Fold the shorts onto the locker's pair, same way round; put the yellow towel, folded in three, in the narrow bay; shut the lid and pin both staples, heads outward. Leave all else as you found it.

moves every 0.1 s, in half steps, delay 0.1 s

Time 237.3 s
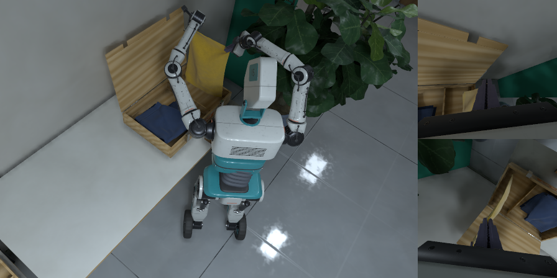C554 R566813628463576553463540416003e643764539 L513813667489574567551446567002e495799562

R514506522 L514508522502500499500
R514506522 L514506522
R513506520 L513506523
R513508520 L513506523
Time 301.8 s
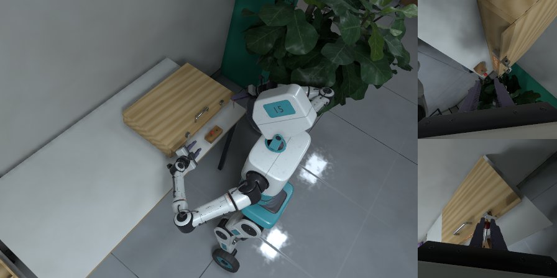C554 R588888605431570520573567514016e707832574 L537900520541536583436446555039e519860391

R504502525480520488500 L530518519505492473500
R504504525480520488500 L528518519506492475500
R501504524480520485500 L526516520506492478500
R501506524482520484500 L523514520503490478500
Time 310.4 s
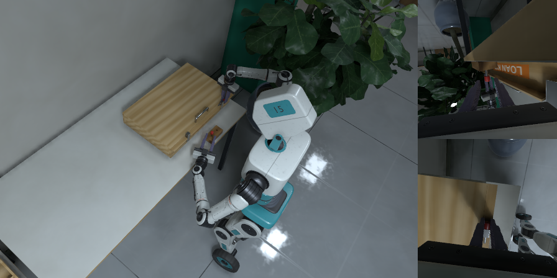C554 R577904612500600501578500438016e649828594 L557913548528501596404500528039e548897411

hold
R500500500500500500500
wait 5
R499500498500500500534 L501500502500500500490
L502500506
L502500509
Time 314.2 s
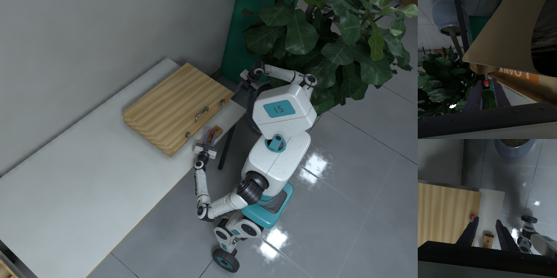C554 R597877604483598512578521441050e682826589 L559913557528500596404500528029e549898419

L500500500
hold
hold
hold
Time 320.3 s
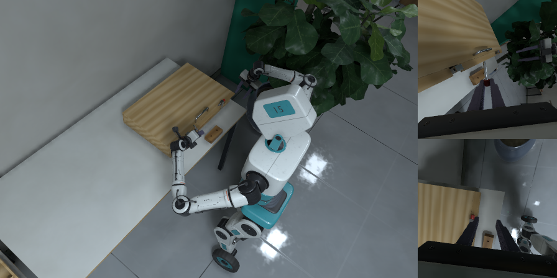C554 R597877604483598512578521441050e682826589 L538886531548553570558421520016e516862410

L476500483501516530500
L478498484501516530500
L477498487499516531500e490472503
L479500489498518530500e491472507
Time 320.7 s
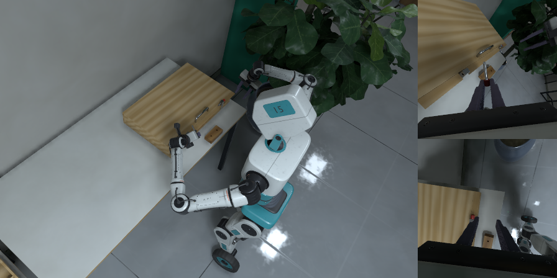C554 R597877604483598512578521441050e682826589 L533885527542563565577437512016e514858410

L479500489498518530500
L481500489498518530500
L481500489498520530500
L483500491497520528500
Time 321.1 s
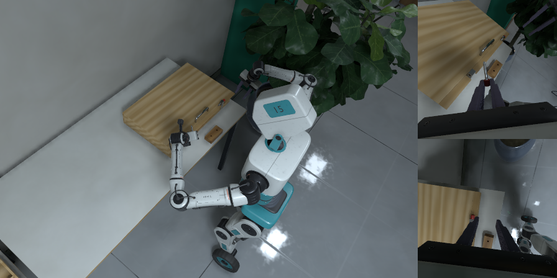C554 R597877604483598512578521441050e682826589 L528886525535575557591459498016e512851413

L484500492495520527500
L484500492495522527500
L482502494495522527500
L481502495493520526500
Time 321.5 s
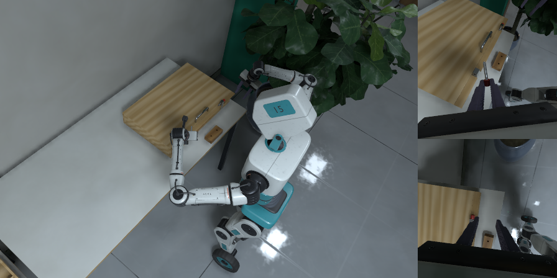C554 R597877604483598512578521441050e682826589 L524886523527583549596478484016e511847417

L481506495491520525500
L479508496491522525500
L476510496490522526500
L475512494487520525500
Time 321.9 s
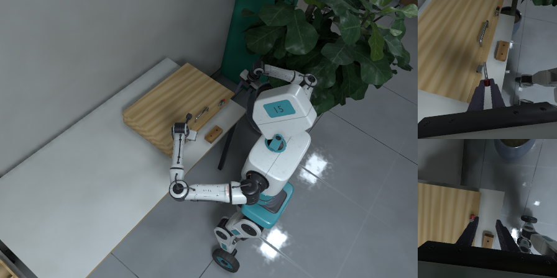C554 R597877604483598512578521441050e682826589 L519887522518590539595495469016e510843422

L473514495484520522500
L472518497483522521500
L470520498482520522500
L470524498480520520500
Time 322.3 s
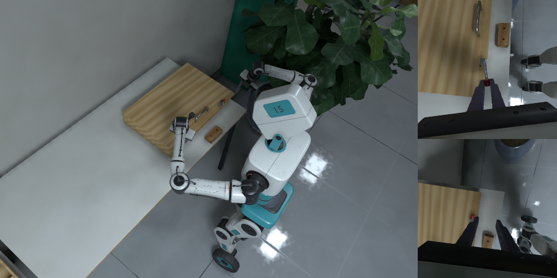C554 R597877604483598512578521441050e682826589 L513891521507597525588505454016e511840430

L472528499478518517500
L474534500475516514500
L482536504476514509500
L492536506481508505500
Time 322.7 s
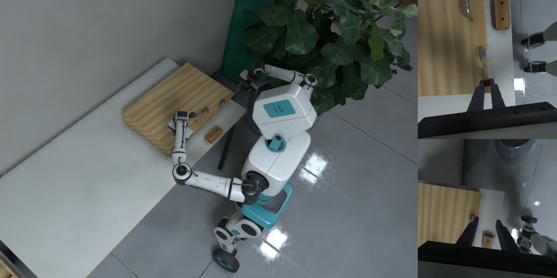C554 R597877604483598512578521441050e682826589 L508899521500600506581504441016e513838442

L499528508488502501500
L503520508493500498500
hold
hold
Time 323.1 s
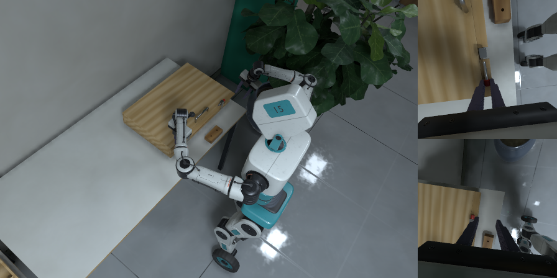C554 R597877604483598512578521441050e682826589 L508903522500600500580499440016e516839448

hold
L500500500
hold
L501502502
L502502503
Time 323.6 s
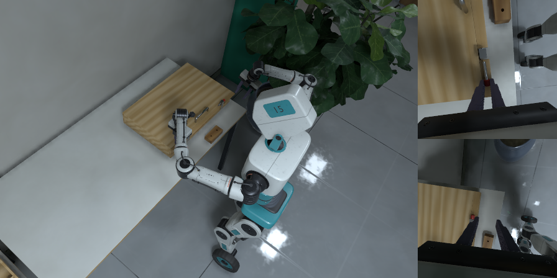C554 R597877604483598512578521441050e682826589 L508903522500600500580500440016e516839448

hold
L501500502
L500502503500498500500
L501502504
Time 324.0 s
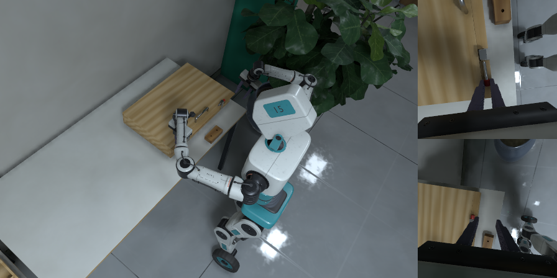C554 R597877604483598512578521441050e682826589 L508904523500600500581500441016e516839448

L502500503
hold
hold
L501500502
L502500503
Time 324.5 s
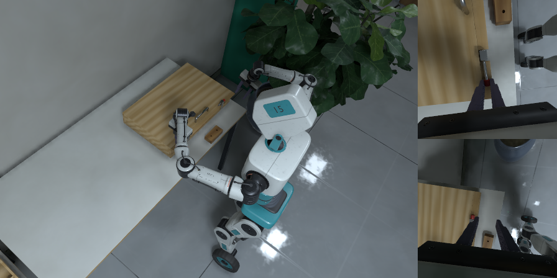C554 R597877604483598512578521441050e682826589 L509904523500600500581500441016e516839449

hold
L501500502
L501500502
Le500494503
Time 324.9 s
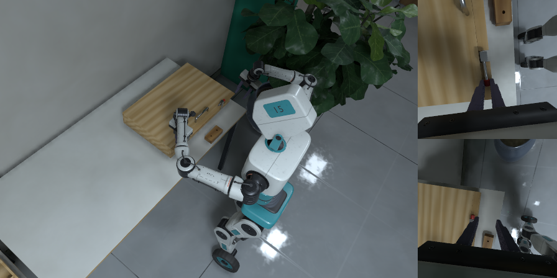C554 R597877604483598512578521441050e682826589 L509904524500600500581500441016e517839449

L502500503
hold
L502500503
L502500503
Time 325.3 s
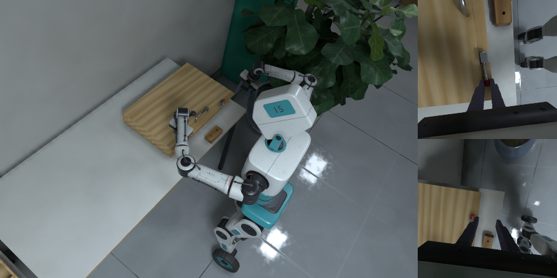C554 R597877604483598512578521441050e682826589 L509904525500600500581500441016e517839450

L504500505
L505498506
L506498508
L505498506
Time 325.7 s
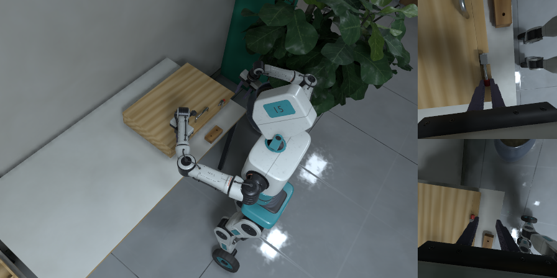C554 R597877604483598512578521441050e682826589 L510904526500600500581500441016e517839451

L506498508
L507498509
L507500509
L506500508
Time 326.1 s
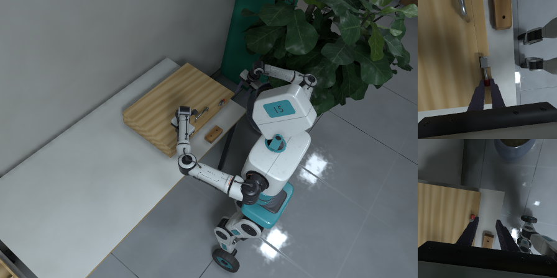C554 R597877604483598512578521441050e682826589 L512904527500600500581500441016e518839452

L505498506
L506498508
L507498509
L507498509
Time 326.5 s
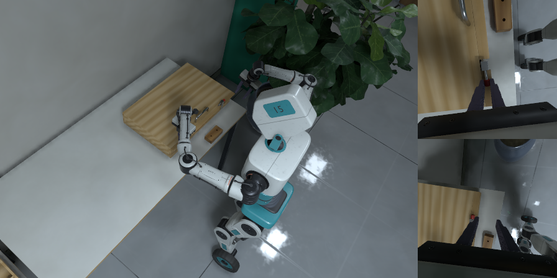C554 R597877604483598512578521441050e682826589 L513904529500600500581500441016e519839454

L506498508
L506498508
L506498508
L507498509
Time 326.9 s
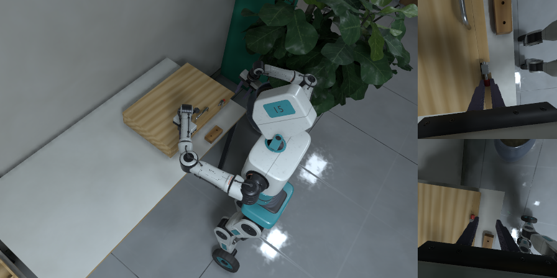C554 R597877604483598512578521441050e682826589 L514904531500600500581500441016e520839456

L507498509
L505498506
L504498505
L505498506
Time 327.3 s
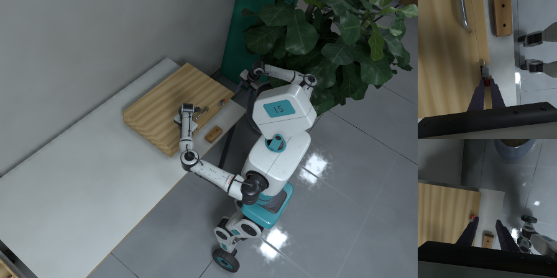C554 R597877604483598512578521441050e682826589 L515904532500600500581500441016e521839458

L505498506
L504498505
hold
L502498503
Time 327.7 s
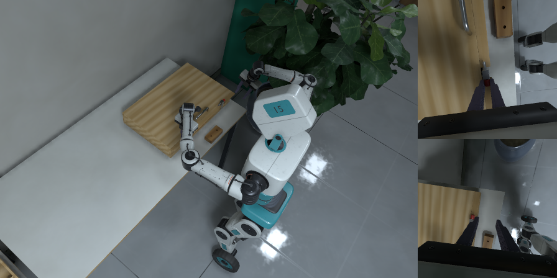C554 R597877604483598512578521441050e682826589 L516904533500600500581500441016e521839458

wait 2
L501498502
hold
L501498502
L501498502
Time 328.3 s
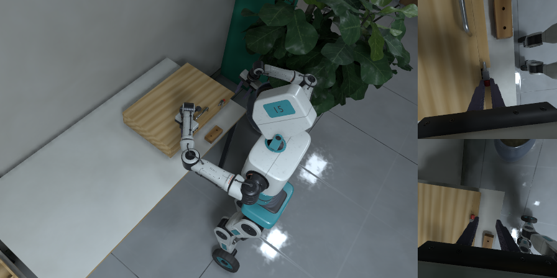C554 R597877604483598512578521441050e682826589 L517904534500600500581500441016e522839459

hold
L501498502
hold
L501498502
L502498503
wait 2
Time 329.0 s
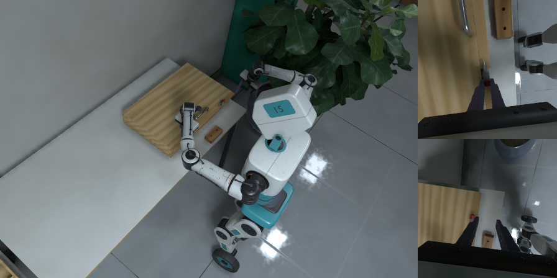C554 R597877604483598512578521441050e682826589 L517904534500600500581500441016e522839459

L502498503
hold
L504498505
hold
L500498500
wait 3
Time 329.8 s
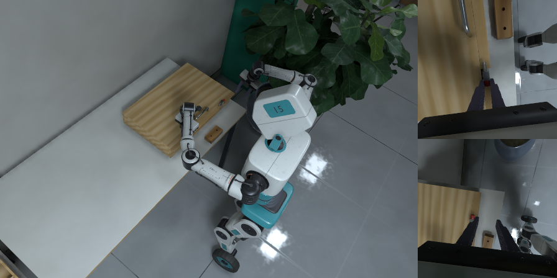C554 R597877604483598512578521441050e682826589 L517904534500600500581500441016e522839459

hold
hold
L501498502500500500534
hold
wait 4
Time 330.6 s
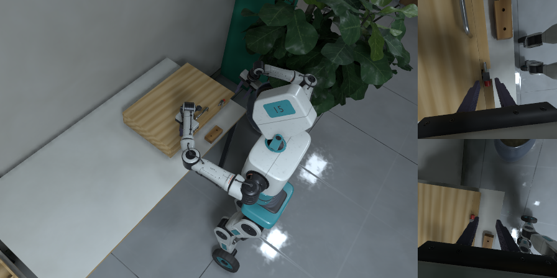C554 R597877604483598512578521441050e682826589 L517903534500600500581500441050e522839460

hold
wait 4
L499494498
L499484498
L500472500
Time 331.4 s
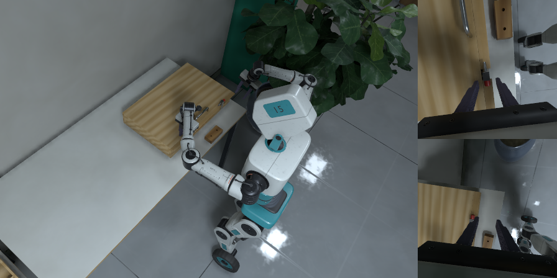C554 R597877604483598512578521441050e682826589 L517903534500600500581500441050e522838459

L500462500
L499456498501500502500
L498456494
L500458490504502505500
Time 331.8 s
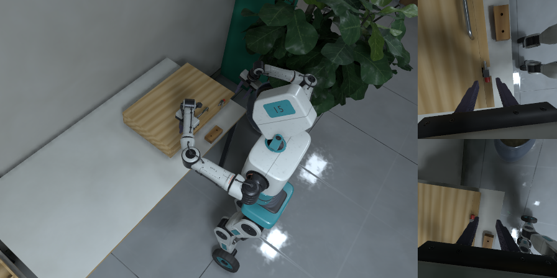C554 R597877604483598512578521441050e682826589 L517894534500600500581501441050e521834459

L503460485507502509500
L508466478509500511500
L513470475507500509500
L516472472506502508500
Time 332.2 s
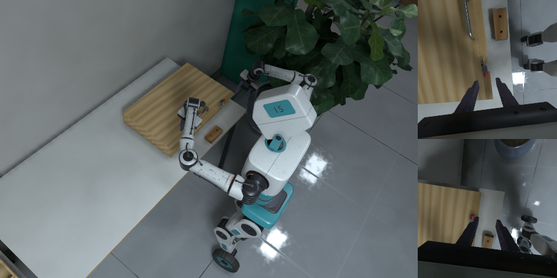C554 R597877604483598512578521441050e682826589 L518887531493600505580508441050e518832453

L517474469505502506500
L517478466505500506500e486484465
L517480466502500506500e488484469
L517480466502500506500
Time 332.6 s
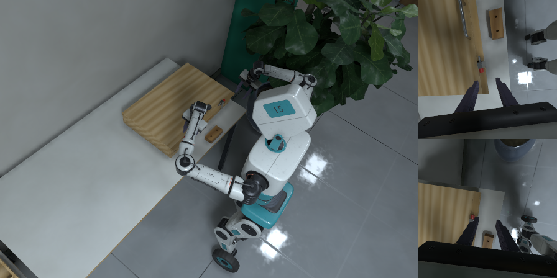C554 R597878604483598512578521441050e682826589 L521881524487599510579517441050e514829445

L520480467504500505500
L518482468504500505500
L515486473502502503500
L510490480502502503500
